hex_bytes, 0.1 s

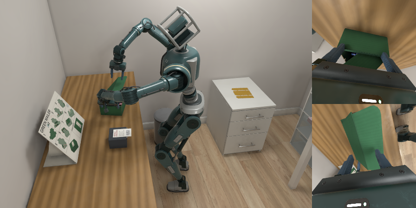R -292 862 1611, -17 99 1, 98 17 -10, 64. L -341 1029 1477, 5 83 55, -99 -1 11, 110. Base. Camera 1119, 0 56 83, 100 1 0

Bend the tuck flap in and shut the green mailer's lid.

80F81882E7FF7FD7F36A47E08187FC7F18047E8000800800800
